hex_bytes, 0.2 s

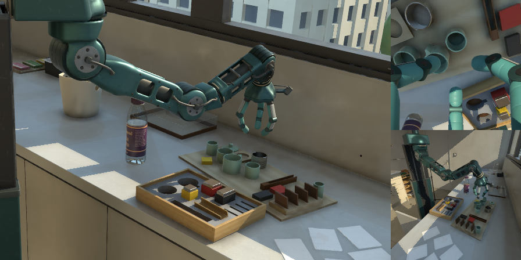R 229 621 1724, -1 100 0, -26 -1 -97, 45, tips 0 -31 152, 27 15 152, -27 16 152. Base. Camera 1663, 2 35 94, 100 -7 0

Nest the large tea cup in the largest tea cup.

8027F5800800800800B22800800800800800800800800800800800800
